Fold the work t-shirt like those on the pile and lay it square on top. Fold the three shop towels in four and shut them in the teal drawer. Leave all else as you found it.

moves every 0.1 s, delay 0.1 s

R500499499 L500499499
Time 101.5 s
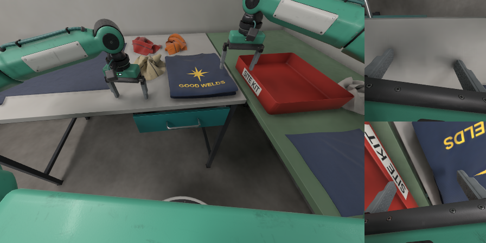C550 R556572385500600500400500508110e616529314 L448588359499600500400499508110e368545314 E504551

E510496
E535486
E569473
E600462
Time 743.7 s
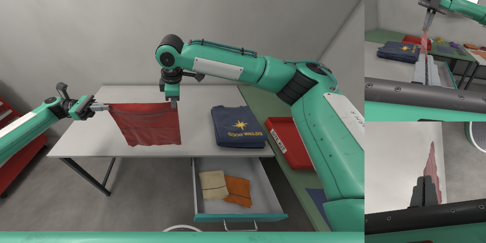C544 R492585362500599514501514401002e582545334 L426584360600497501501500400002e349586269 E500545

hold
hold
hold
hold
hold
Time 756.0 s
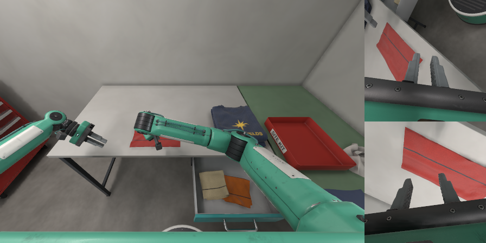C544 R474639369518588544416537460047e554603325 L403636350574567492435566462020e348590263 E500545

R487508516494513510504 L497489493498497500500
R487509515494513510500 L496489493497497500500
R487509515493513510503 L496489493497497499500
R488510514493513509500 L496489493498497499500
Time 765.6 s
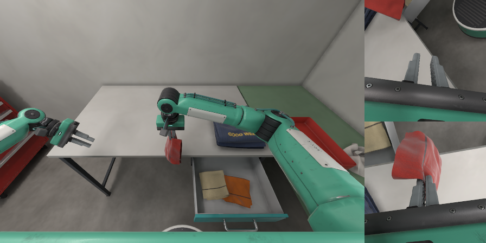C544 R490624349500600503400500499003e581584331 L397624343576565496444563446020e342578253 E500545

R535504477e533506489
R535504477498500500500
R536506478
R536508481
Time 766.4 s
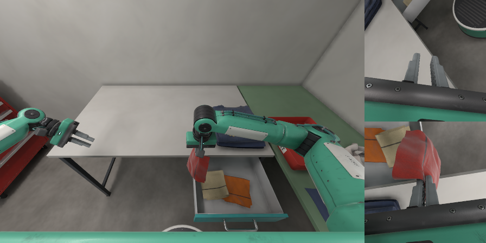C544 R520630331499600500400499499003e611589318 L397624343576565496444563446020e342578253 E500545

R531519487
R527518489
R523516491
R518513494
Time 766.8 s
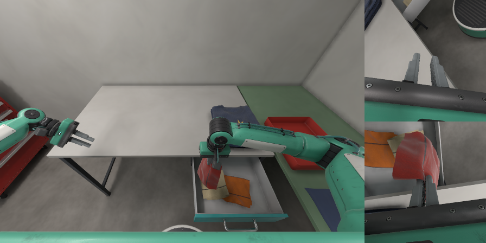C544 R533639326499600500400499499003e624592308 L397624343576565496444563446020e342578253 E500545

R514509496e511498490
R508504497e506497495
R503501498e502498499
hold
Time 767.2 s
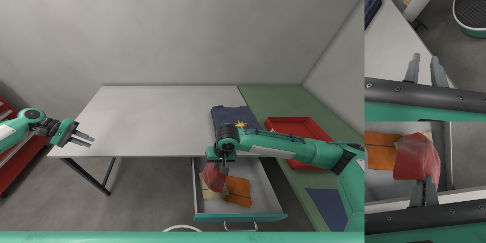C544 R538643324500600500400500499003e629592303 L397624343576565496444563446020e342578253 E500545

hold
hold
hold
hold
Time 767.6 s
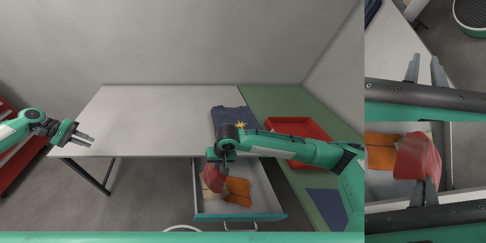C544 R539643324500600500400500499003e629591303 L397624343576565496444563446020e342578253 E500545

hold
hold
hold
hold
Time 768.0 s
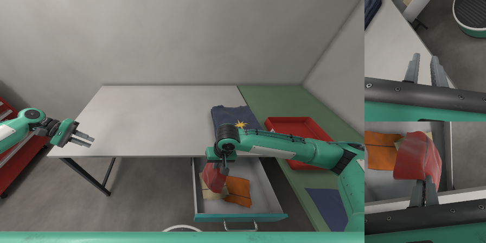C544 R539643324500600500400500499003e629591303 L397624343576565496444563446020e342578253 E500545

hold
hold
hold
hold
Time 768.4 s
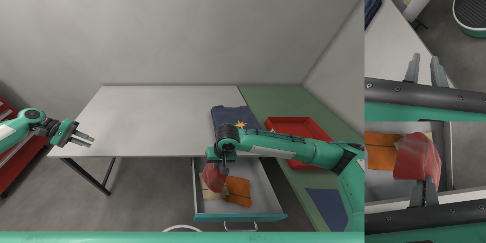C544 R539643324500600500400500499003e629591303 L397624343576565496444563446020e342578253 E500545

hold
hold
hold
R502500499500503500500
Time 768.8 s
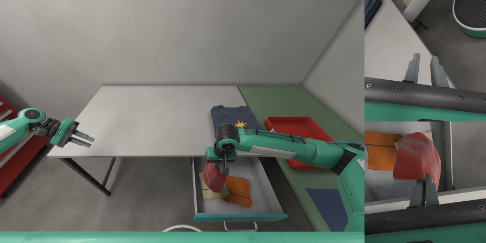C544 R539643324500600500400500499003e629591303 L397624343576565496444563446020e342578253 E500545

R503501499500507500500
R504501499500511500500
R504502499500513500500
R505502499500513500500
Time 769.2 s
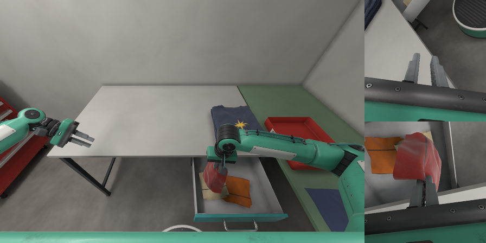C544 R540644324500600500401500511003e630592303 L397624343576565496444563446020e342578253 E500545

R505502499500513500500
R505502498500514500500
R504503498500514500500
R505502499500514500500
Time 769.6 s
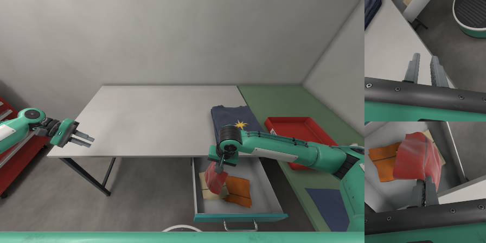C544 R541645324500600500405500531003e631594301 L397624343576565496444563446020e342578253 E500545

R505502499500514500500
R505503499500514500500
R505503499501514500500
R505502499501514500500
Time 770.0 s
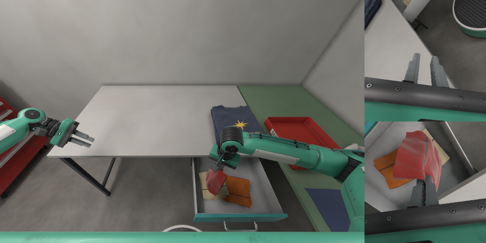C544 R543647324500600500413500550003e632595298 L397624343576565496444563446020e342578253 E500545

R504502499500513500500
R504502499500511500500
R503501499500509500500
hold
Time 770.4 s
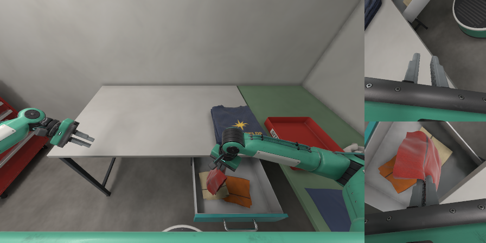C544 R545648324500600500424500564003e633596296 L397624343576565496444563446020e342578253 E500545

hold
hold
hold
hold
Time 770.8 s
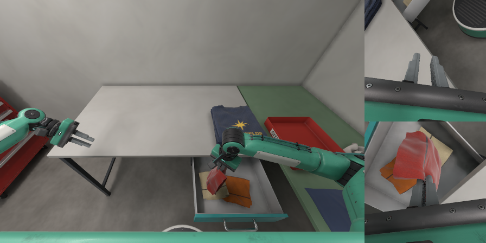C544 R545648324500600500425500566003e633597296 L397624343576565496444563446020e342578253 E500545

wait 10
R506500499
R511500498e508493495
R516500497500501500500
R520500497
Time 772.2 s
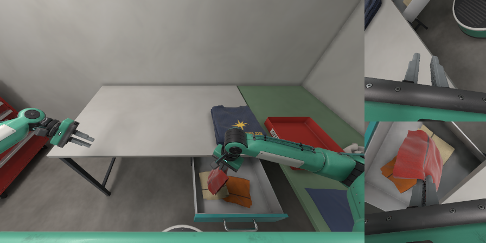C544 R547648324500600500425500566003e635595295 L397624343576565496444563446020e342578253 E500545

R524500497500500499500
R527501497500500499500
R529502497
R531502497500501499500
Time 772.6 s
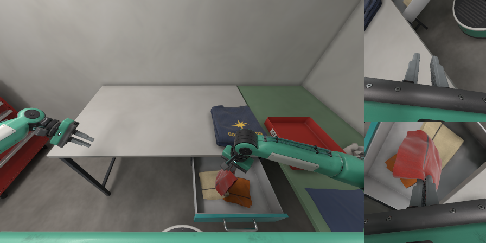C544 R558648323501600500425501566003e642591288 L397624343576565496444563446020e342578253 E500545

R530503497
R530503497500500499500
R531503497500500498500
R531503497500500497500
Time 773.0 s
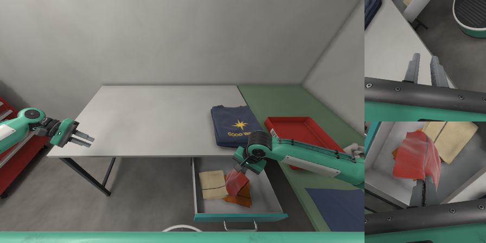C544 R571650322503600500425502566003e649586278 L397624343576565496444563446020e342578253 E500545

R531504497500500497500
R531505498500501497500
R531505498500501496500
R530506497500500495500
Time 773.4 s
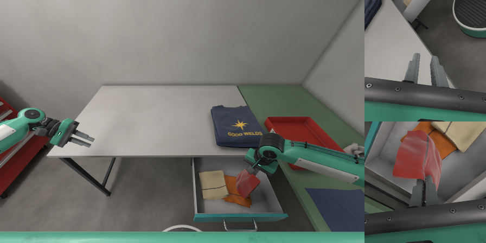C544 R584652321507600500426505567003e654581270 L397623343576565496444563446020e342578253 E500545

R529509497500500495500
R528511497500500494500e504492492
R523514497500500492500
R517517498501500490500
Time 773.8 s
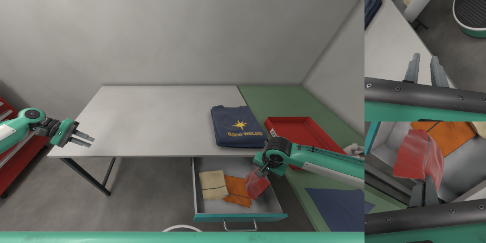C544 R596656320515599500426512566003e657578264 L397624343576565496444563446020e342578254 E500545

R509521498500500489500
R500523499500500490500
R490522499500499492500
R483519499500498494500
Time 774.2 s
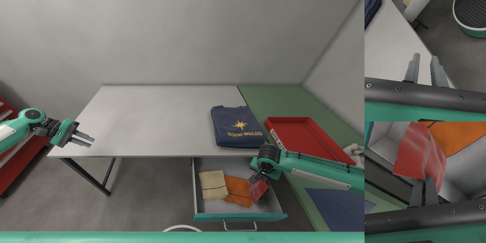C544 R598666320530595500429522566003e654583268 L397624343576565496444563446020e342578254 E500545

R477515499499497495500
R475512499499497495500
R474511499499496495500
R474511498498495494500e477522525
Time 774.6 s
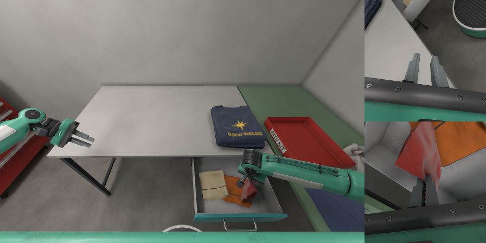C544 R588672320537593500428529563003e647593276 L397624343576565496444563446020e342578253 E500545

R474512499497495494500e476520526
R475512500497495494500
R476514499497495494500
R477515498498495494500
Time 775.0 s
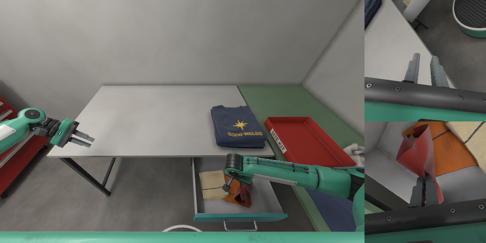C544 R578678320545589500426538556003e637602287 L397624343576565496444563446020e342578253 E500545

R478516498498495494500
R480515499497495494500
R484514500498496494500
R487512499498497494500
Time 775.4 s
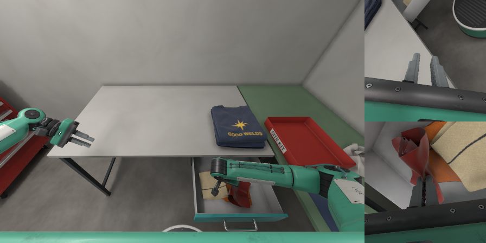C544 R568684320553585500426547549003e625610294 L397624343576565496444563446020e342578253 E500545

R490510499498497495500
R493507499499498497500
R497504499
hold
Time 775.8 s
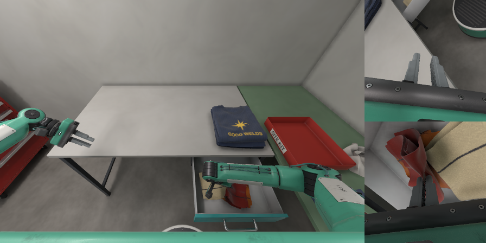C544 R564689319559581500428552545003e618615297 L397624343576565496444563446020e342578253 E500545

hold
hold
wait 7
R495501500499498500500e495499505
R489503500498497501500e491501507
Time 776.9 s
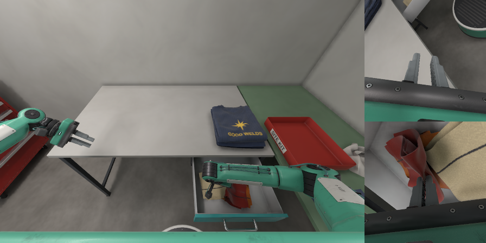C544 R564689319558581500428552546003e617615297 L397624343576565496444563446020e342578253 E500545

R485503501498497502500
R485503501498497502500
R486503501498497502500
R490502500498497502500
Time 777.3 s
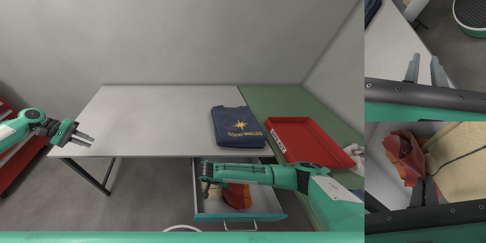C544 R558690320557582500425552541003e613617299 L397624343576565496444563446020e342578253 E500545

R494501500
hold
hold
hold
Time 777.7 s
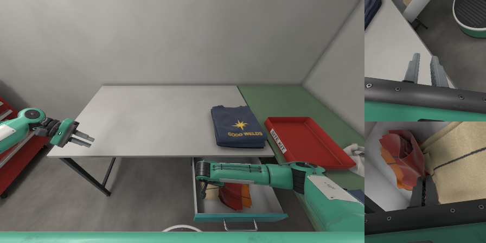C544 R555691320555583500423551538003e611618300 L397624343576565496444563446020e342578253 E500545

R504497498500500500515
R505496497500500501500
R500495498501500505500
R493494500501500509500
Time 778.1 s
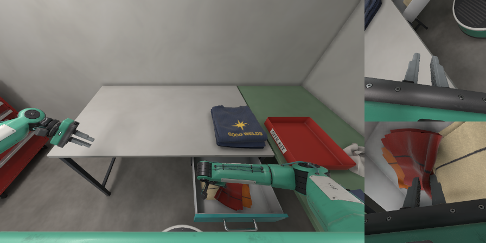C544 R556690320554584500422550538018e612617300 L397624343576565496444563446020e342578253 E500545

R489493501500500513500
R486492501499499515500
R483491500499498517500e513492496
R482490499499497518503
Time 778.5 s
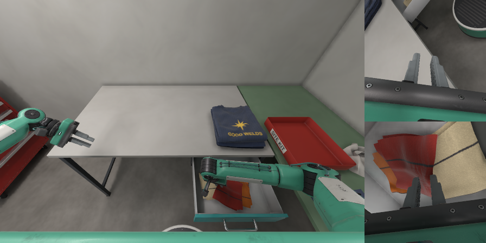C544 R551687320537593501414534537018e617615297 L397624343576565496444563446020e342578253 E500545

R483486499499497518500
R486481496499496517503
R492474492499494515500
R499468489499491512504
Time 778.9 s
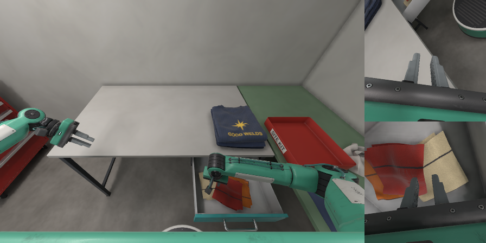C544 R544680319512599500406511531024e624612294 L397624343576565496444563446020e342578253 E500545

R508465486499490509500
R514464484500489506500
R517468484500489503500e523475490
R516476486500491501500
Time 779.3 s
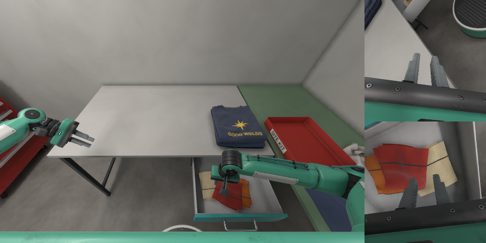C544 R547665314500600501401500516028e635603289 L397624343576565496444563446020e342578253 E500545

R510487492500495500500
hold
R501499500
hold
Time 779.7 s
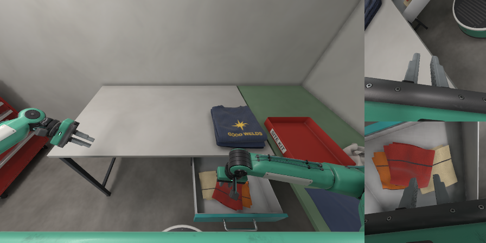C544 R550661311500600501401500510028e640598286 L397624343576565496444563446020e342578253 E500545

hold
hold
R500500499501497499500
R499501500503495499500
R499502501504493499500
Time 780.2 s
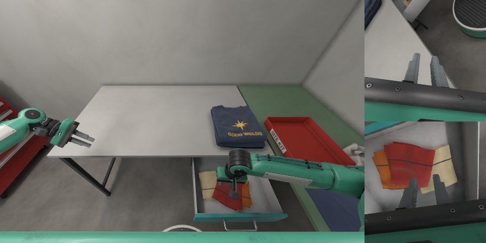C544 R550661311500600501400500508028e639598287 L397624343576565496444563446020e342578253 E500545

R499503501505492499500
R498503501507490498500
R497504501508488497500
R497504501509486497500
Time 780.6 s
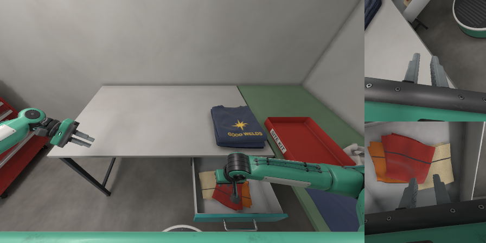C544 R549662312502600509400502496028e638599287 L397624343576565496444563446020e342578253 E500545

R497504501509486498500
R497504500509485498500
R498504500510485497500
R499503500510486497500
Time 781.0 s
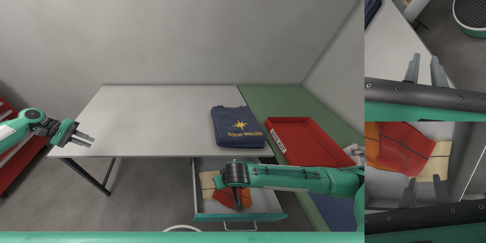C544 R548664313502597522403508476028e638600288 L397624343576565496444563446020e342578253 E500545

R499503499509486497500e501498501
R499503499509486496500
R500503500509486495500
R501503499509487493500
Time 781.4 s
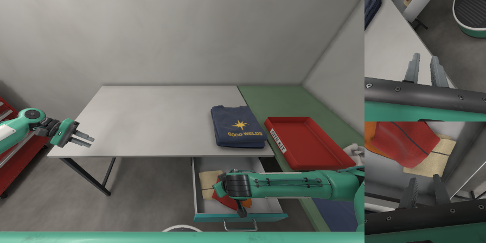C544 R547666313501593536411518457028e638600288 L397624343576565496444563446020e342578253 E500545

R501503499510487492500
R500502498510487492500
R501502498509487492500
R501502497509487492500
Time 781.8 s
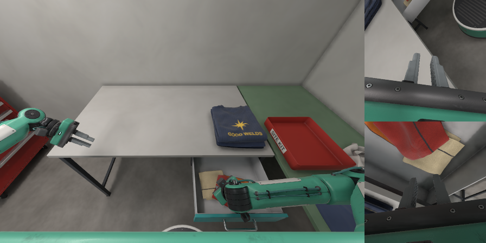C544 R547667313503587549424534444028e636602288 L397624343576565496444563446020e342578253 E500545

R501502497509488492500
R501501496509488492500
R501501496509487492500
R500501495509487492500e498501502
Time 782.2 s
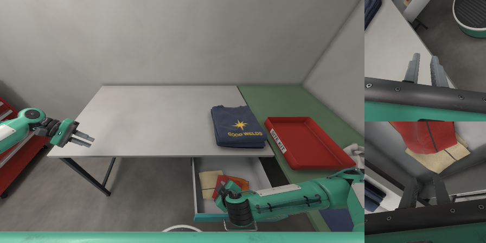C544 R547668312502579561441550437028e635604288 L397624343576565496444563446020e342578253 E500545

R501500494509488491500e496502503
R502499492509489490500e495505502
R503499488510490489500e494507501
R504499485510490489500e495508499
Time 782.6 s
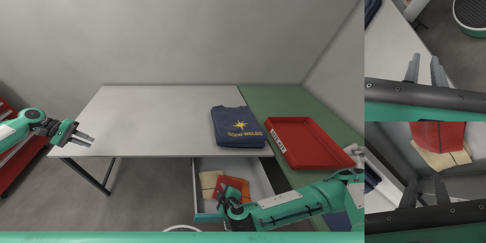C544 R547668310501570571460565435028e634605288 L397624343576565496444563446020e342578254 E500545

R505499483509491489500e498511491
R506500480509491488500e502514483
R507499477509491489503e505514476
R510499469508492491500e511513464
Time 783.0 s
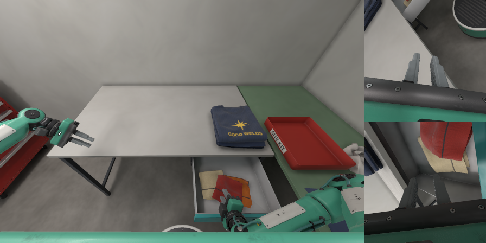C544 R549668303501560580482579441028e633610284 L397624343576565496444563446020e342578253 E500545

R514500462506494492500e516511452
R517500457505496494500e518507446
R519501456504497496506e517501452
R521505455502498497500e516496456
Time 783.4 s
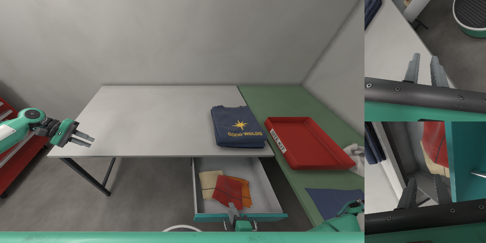C544 R554668288500552585497585448031e639614266 L397624343576565496444563446020e342578254 E500545

R521511458499499499505e513492463
R519519465498500500500
R517525473497500500500
R513528486496500500500
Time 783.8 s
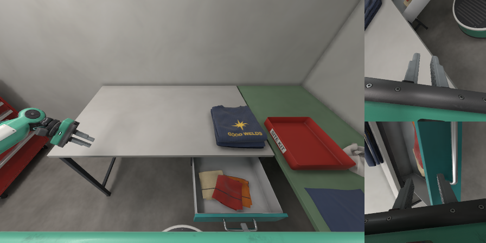C544 R562673270499552586501586448042e645612251 L397624343576565496444563446020e342579254 E500545

R509528495496500500504
R506524500497500500500
R503518501497500500500
R502510501
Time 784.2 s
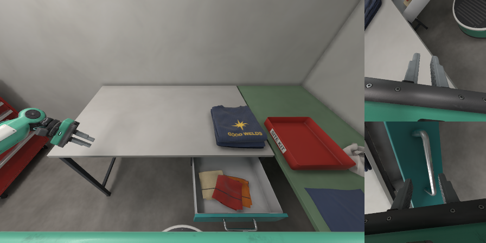C544 R567684267499556583501583444046e645612249 L397624343576565496444563446020e342579254 E500545

hold
hold
R500500499
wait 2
R500500500
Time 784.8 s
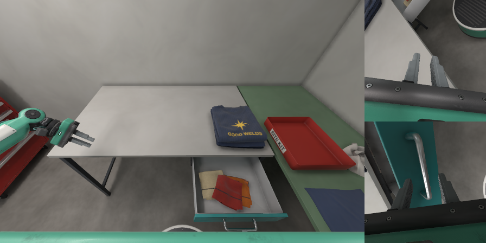C544 R567687267499557582501582443046e645613250 L397624343576565496444563446020e342579254 E500545

hold
hold
R500500499
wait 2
R501502503
R500505508500500500497
